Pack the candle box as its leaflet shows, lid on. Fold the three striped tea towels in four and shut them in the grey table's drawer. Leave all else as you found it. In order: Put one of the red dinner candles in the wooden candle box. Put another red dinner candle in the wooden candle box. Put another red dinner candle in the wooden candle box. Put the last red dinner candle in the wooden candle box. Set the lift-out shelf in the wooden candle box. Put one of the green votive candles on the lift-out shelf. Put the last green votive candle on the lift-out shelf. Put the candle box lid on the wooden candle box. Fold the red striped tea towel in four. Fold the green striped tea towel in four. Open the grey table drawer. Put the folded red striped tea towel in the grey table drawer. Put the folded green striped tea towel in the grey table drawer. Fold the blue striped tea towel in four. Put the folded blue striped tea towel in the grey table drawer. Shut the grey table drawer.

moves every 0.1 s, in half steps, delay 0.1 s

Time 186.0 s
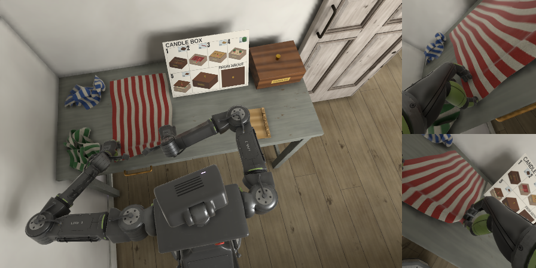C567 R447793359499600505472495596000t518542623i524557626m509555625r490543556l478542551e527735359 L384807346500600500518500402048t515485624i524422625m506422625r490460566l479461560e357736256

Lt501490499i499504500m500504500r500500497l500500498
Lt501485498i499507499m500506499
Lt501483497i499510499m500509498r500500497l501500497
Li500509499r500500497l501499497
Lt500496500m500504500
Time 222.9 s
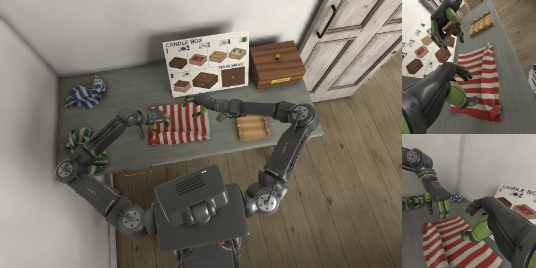C567 R474768387428567485444456571049t515515625i524579626m506579626r490540566l478539560e581711349 L440784372500600500415500447049t515485625i524421626m507421626r490460566l478461559e370738304

R477470503430528534500e495514507
R479470509425528536500e492514508
R479470513421528539500e494520508
R482472517416530541500e494520508
R487476521412530542500e492518508
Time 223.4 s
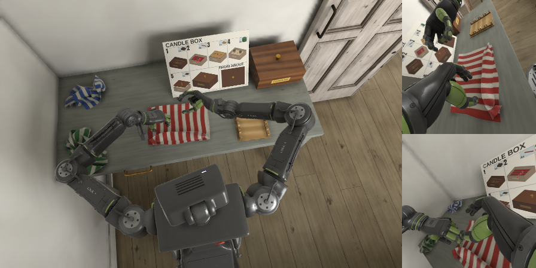C567 R467759389406521474475506597049t515515625i524579626m506579626r490540566l478539560e579715351 L440784372500600500415500447049t515485625i524421626m507421626r490460566l478461559e370738304

R492482525408532544500
R495488528406532546500
R499494530402532548500
R502506531400534550500
R505516530400536550500
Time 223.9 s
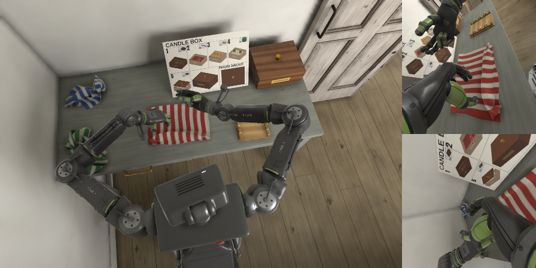C567 R465754399406467511481576562049t515515625i524579626m506579626r490540566l478539560e578722352 L440784372500600500415500447049t515485625i524421626m507421626r490460566l478461559e370738304

R508522529400536550500e491516507
R509528525401536550500e489514506
R512532524405538547500e491512505
R515536521408538544500
R514534519413540544500
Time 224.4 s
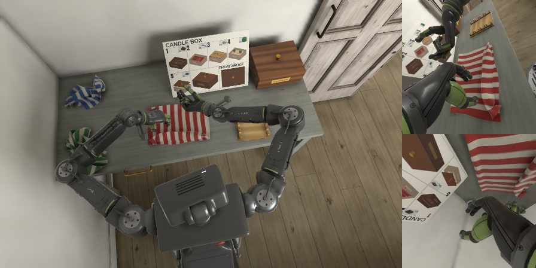C567 R469762409439471574449585491049t515515625i524579626m506579626r490540566l478539560e576726354 L440784372500600500415500447049t515485625i524421626m507421626r490460566l478461559e370738304

R515538515419542540500
R514534512425542536500e487510505
R515530511427542535500e490506504
R515528506431540532500e490502504
R512522503436538530500e487502505
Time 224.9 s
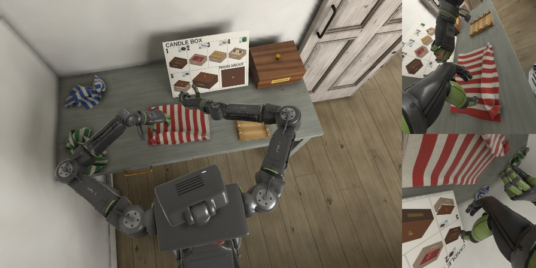C567 R474774415477523595414541469049t515515625i524579626m506579626r490540566l478539560e573727355 L440784372500600500415500447049t515485625i524421626m507421626r490460566l478461559e370738304

R508524497438538529500e490502504
R503518493442536526500e492502503
R500514489444534525500e492502503
R498510484445532523500
R495506481448530522500
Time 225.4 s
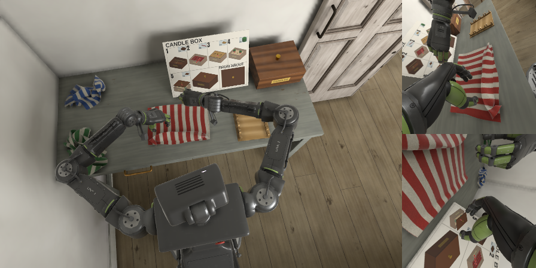C567 R476782413494569572401503489049t515515625i524579626m506579626r490540566l478539560e571728356 L440784372500600500415500447049t515485625i524421626m507421626r490460566l478461559e370738304

R491502479452528521500
R489500478455526520500
R489496478457524519500e493498501
R489492478460522518500e493494501
R489490480463518515500
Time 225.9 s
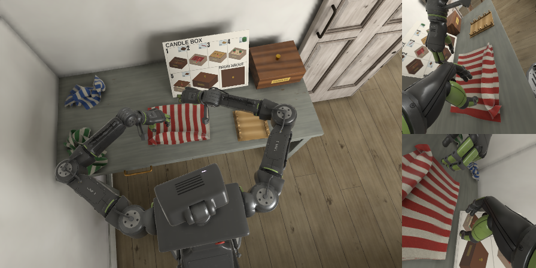C567 R473783406492593536403485517049t515515625i524579626m506579626r490540566l478539560e569728356 L440785372500600500415500447049t515485625i524421626m507421626r490460566l478461559e370739304

R488488482469514513500
R490492483474514511500
R491490485477512510500e495500502
R492492488481508509500e492498503
R493492491486506507500
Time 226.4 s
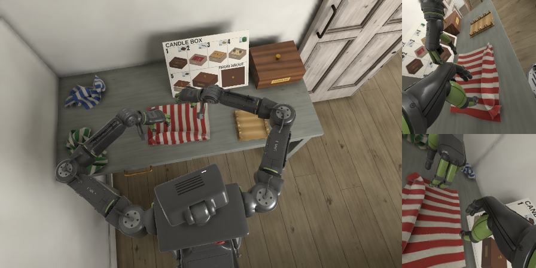C567 R469781401484598511408481535049t515515625i524579626m506579626r490540566l478539560e568728357 L440784372501600500415500447049t515485625i524421626m507421626r490460566l478461559e370737304

R497496492490504503500
R500494496495502502500
hold
hold
R501498498
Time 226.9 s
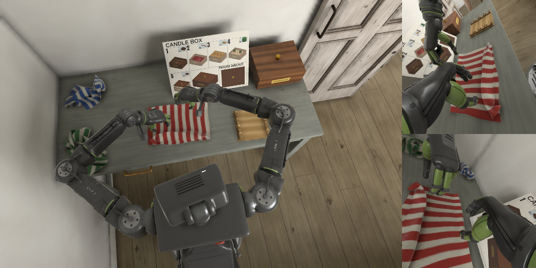C567 R468780400482598505410481538049t515515625i524579626m506579626r490540566l478539560e568728357 L440784372500600500415500447049t515485625i524421626m507421626r490460566l478461559e370738304

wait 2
R498500499501498498500 L505500498502502501500
R496504500499494497500 L509504499502506501500
R491510505500488496500 L517508501500510500500
R487516510500482494500 L523512501500516500500
R480520511501478492500 L530516501500520500500
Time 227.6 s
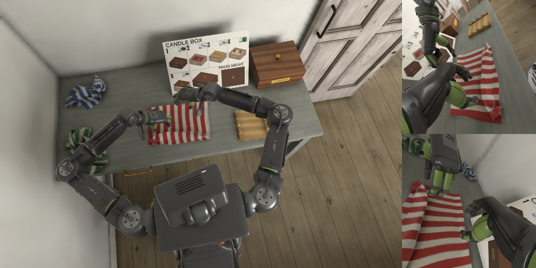C567 R466782401484599504407484532049t515515625i524579626m506579626r490540566l478539560e563731358 L443786372500600500412500452049t515485625i524421626m507421626r490460566l478461559e372739307

R479524515500476489500 L532518502500522500500
R479524515500474489500 L534518501500522500500
R478524512499472491500 L534518501500522500500
R478524512499474491500 L534520501500522500500
R479524513502474490500 L534520501500522500500
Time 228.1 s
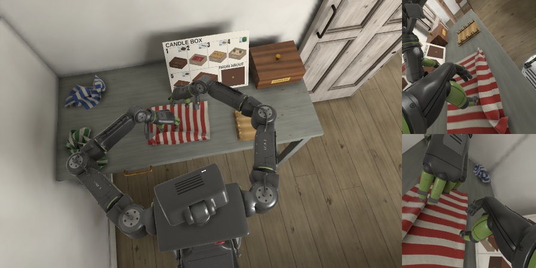C567 R461790405493600500401493508049t515515625i524579626m506579626r490540566l478539560e547738360 L451792373500600500404500472049t515485625i524421626m507421626r490460566l478461559e378743314

R479526513502474490500 L530524501502520501500
R480530511501476492500 L525528502500518500500
R487538505500484494500 L519534501500510500500
R496542500 L513538499
R503534499 L508530497
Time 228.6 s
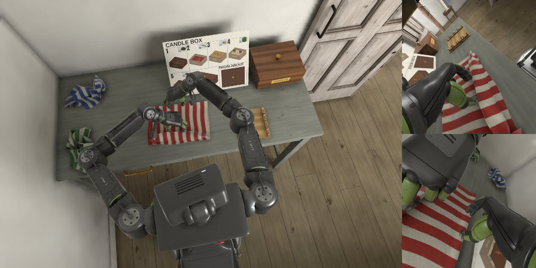C567 R456799408500600500401500489049t515515625i524579626m506579626r490540566l478539560e529743358 L458800374500600500401500486049t515485625i524421626m507421626r490460566l478461559e384749318

R504522500 L505518498
R501508498
R502502496 L500500500
hold
L501498498
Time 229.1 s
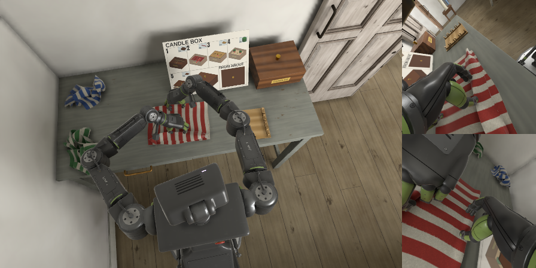C567 R456804408501600500401501489049t515515625i524579626m506579626r490540566l478539560e528745358 L458804374500600500401500486049t515485625i524421626m507421626r490460566l478461559e385750318

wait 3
R503494497
hold
hold
R502498496
hold
R502502496 L502500496
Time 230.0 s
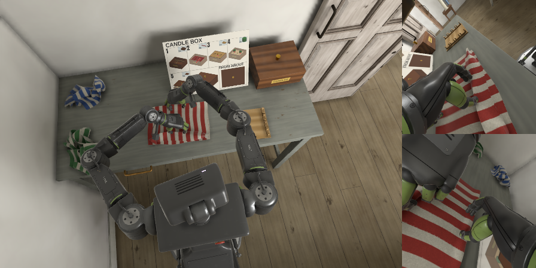C567 R456804408501600500401501489049t515515625i524579626m506579626r490540566l478539560e528745358 L458804374500600500401500486049t515485625i524421626m507421626r490460566l478461559e385750318

R502508496 L502504496
R502510496 L502508496
R502510496 L502508494e501502503
R503506497 L504504491e497498501
R503502497 L503500488e496498498
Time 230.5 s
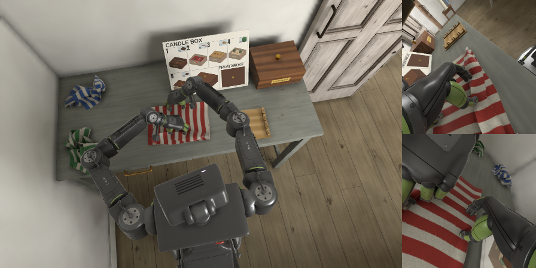C567 R456807408500600500401500489049t515515625i524579626m506578626r490540566l478539560e528747358 L458806373500600500401500486049t515485625i524421626m507421626r490460566l478461559e384751318

Rm500501500 L503498486
L504500484
L502500484
Rm500501500 L504500484
L503500486
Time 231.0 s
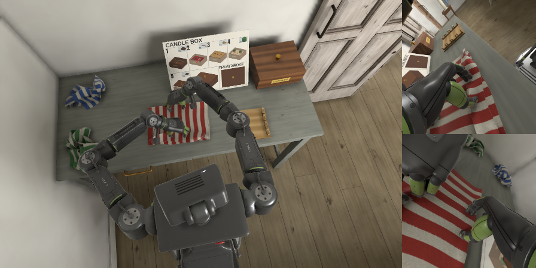C567 R456807408500600500401500489049t515515625i524579626m506579625r490540566l478539560e528747358 L459806369500600500401500486049t515485625i524421626m507421626r490460566l478461559e382751316

L503502488
Rm500501500 L503502493
Rt500499499i499500499
hold
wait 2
R503502497t500501500 L501502498t500498500i500501500m499501500
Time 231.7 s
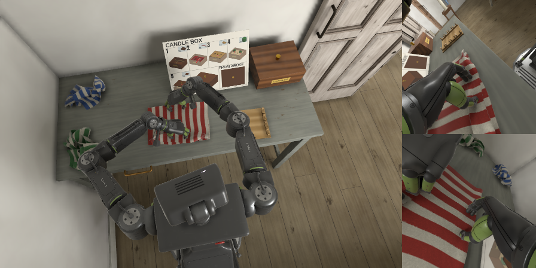C567 R456807408500600500401500489050t515514624i523579625m506579625r490540566l478539560e528747358 L459807368500600500401500486049t515485625i524421626m506421626r490460566l478461559e382751316

Rt501509500i500497501m500497500r500500499l500500499 L501504498t500499500
Rt501519498i500492500m500492499r500500497l501500497 Lt501490499i500505499m500505499r500500499
Rt502528494i499486498m500486497 Lt502481497i499510499m500509498r500500497l501499498
R503502499t502523494i499486498m500487497r500500497l501501497 Lt502475495i499513498m500512497
Rt501509498i500491499m500492499r500500497l501500497 Lt501484496r500500497l501499497
Rt499497502i501497500m500498501 L501502498t500496500m500505500r500500497
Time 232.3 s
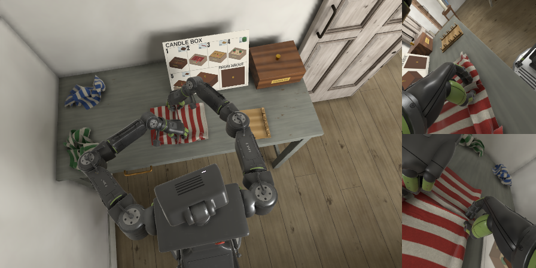C567 R456807408500600500401500489008t517542619i522565623m506565622r490540562l479540556e527747358 L459807368500600500401500486015t516463621i523433624m506433623r490460563l479460557e382751316

R502500496t499493504i501500501r500500497l500500498 Lt500504502i501502500m500501501r500500497l500500498
Rt499493503i500501501m500501501r500500499 Lt500505502i501500501
Rt499490502i500505501m500504501r500500502l500500501 Lt499509502i501497501m500496501r500500501l501500501
Rt499486502i501509502m500508502r500500504 Lt499513502i500493501m500493501r500499503l500501504
Rt499486502i501510502m500509502l500499505 Lt499513502i501492501m500492502r500500504
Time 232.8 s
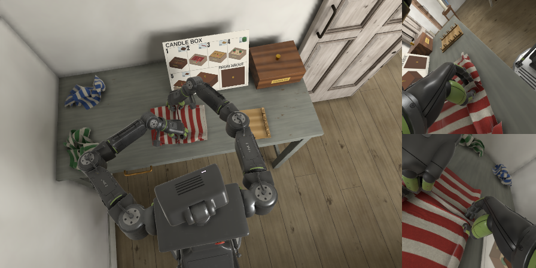C567 R456807408500600500401500489022t515530623i523566624m506568624r490540562l479539555e528747358 L459807368500600500401500486024t515471623i523433624m506431624r490460563l479460556e382751316

Rt499488501i501509501m500508501 Lt500511501i501492501m500494501r500500502
Rt500491501i501508501m500506501r500500502l500500503 Lt500509501i501494501m500496501r500500502l500500501
Rt500493500i501507500r500500502 Li500495501m500497501
Ri501506501 Lt500505501r500500501
Rt500505500i500499500m500499500 Lt501496500i500501500m500501500
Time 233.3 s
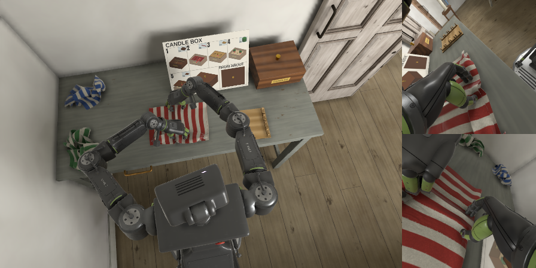C567 R456807408500600500401500489042t515517624i524574625m506574625r490540565l479539560e528747358 L459807368500600500401500486042t515482625i524425626m506425626r490459566l478461559e382751316

Rt501513498i500495499m500496499r500501499l500500499 Lt501489498i500505499m500504499r500500498l501500499
Rt502522496i499490498m500492498r500500497l501500497 Lt501483497i499508499m500507498r500500497l501500497
Rt502525494i499488498m499490497 Lt501483497i499508499m500507498
Rt502519494i499490498m499491497r500500497l501501497 Lt501484496i499509498m500508498r500500497l501500497
Rt500507498i500494499m500495499r500500497l501500497 Lt501492498i500506499r500500497
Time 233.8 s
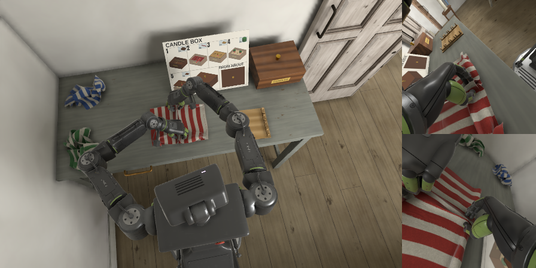C567 R456807408500600500401500489006t517543619i523563623m506564622r491540562l479539556e527747357 L459807368500600500401500486015t516463621i523433624m506433623r490460563l479461556e382751316

Rt499498502i500498500m500499501 Lt500497500m500503500l500500498
Rt499493503i500500501m500502502r500500497l500500498 Lt500503502r500500497l500500498
Rt499493503m500501502l500500498 Lm500500501l500500498
Rt499494502i500501501m500501501r499501498l500501498 Lt500504502i500500501m500500501r500499497l500499498
Rt499496502l500500499 Lt500502501i500501501m500501501
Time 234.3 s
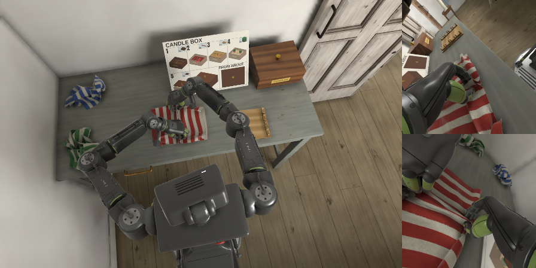C567 R456807408500600500401500489010t516538622i523562624m506563624r491540558l479540553e528747358 L459807368500600500401500486011t516463622i523436624m506436624r490460558l479460553e382751316

Rt499494502i501502501m500501501r500500502l500500502 Ll500499499
Rt499496502i501503501r500500508l500499507 Lt500496499i500503500m500503500r499498500l500499500
Rt500502500i500500501m500498500r500500506l500500505 Li500503499r499498499l500499499
Rt501508498i500497500m500496499r500501500l500501500 Lt500498500
Rr500500497l501501497 Lt500501500i500501500
